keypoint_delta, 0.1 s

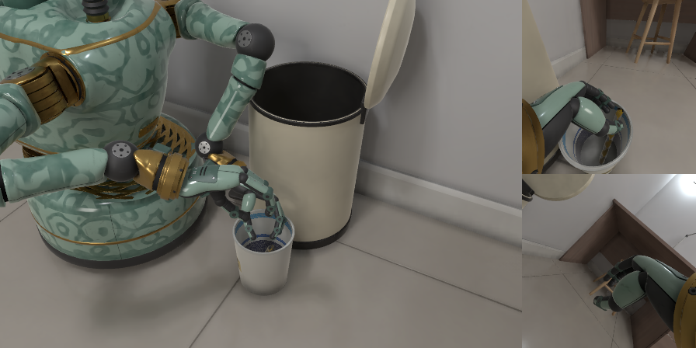R -10 490 506, 57 82 -4, 81 -57 -10, 30, tips 13 18 104, 18 61 105, 3 60 106. L 1 677 635, 4 69 -72, -99 -5 -10, 25, tips 13 -20 104, 17 -58 105, 3 -59 105. Camera 839, 0 64 77, 100 0 0

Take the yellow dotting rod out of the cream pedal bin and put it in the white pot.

R500500500504497500496502501t500500500i500499500m500500500 L497467505496500499505500500t500500500i500500500m500501500
